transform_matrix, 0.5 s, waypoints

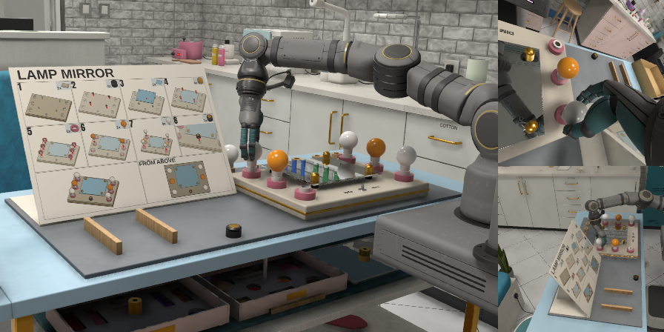R 541 194 943, 16 -18 -97, -65 72 -24, 49, tips 13 9 105, 20 70 106, 6 70 106. Base. Camera -549 951 1234, 80 -55 -24, -56 -83 4
matrix: -0.742 -0.652 0.158 0.541 -0.671 0.719 -0.184 0.194 0.006 -0.242 -0.970 0.943; gripper: 0.049; thumb: 0.013 0.009 0.105; index: 0.020 0.070 0.106; middle: 0.006 0.070 0.106
base: 0.000 0.000 0.000

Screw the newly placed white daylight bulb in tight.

matrix: -0.775 -0.612 0.155 0.540 -0.632 0.750 -0.196 0.194 0.003 -0.250 -0.968 0.943; gripper: 0.034; thumb: 0.013 0.015 0.105; index: 0.020 0.062 0.106; middle: 0.006 0.060 0.106
